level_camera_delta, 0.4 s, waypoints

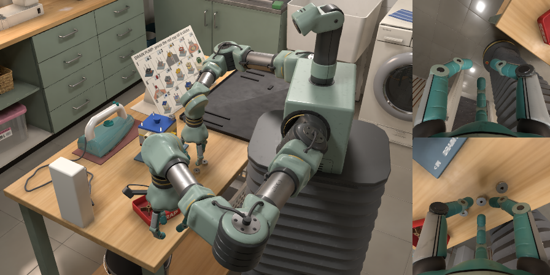R -44 997 1307, 0 100 0, 99 0 -13, 33, tips 0 -25 146, 21 13 146, -22 13 147. L -99 835 810, 0 100 0, -49 0 87, 37, tips 0 27 146, 23 -13 146, -23 -13 146. Base. Camera 1060, 0 57 82, 100 0 0

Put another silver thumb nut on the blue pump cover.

R506539487500487500499t500500500i500500500m500500500 L500500500500500500500t500499500i500500500m500501500 B500500500
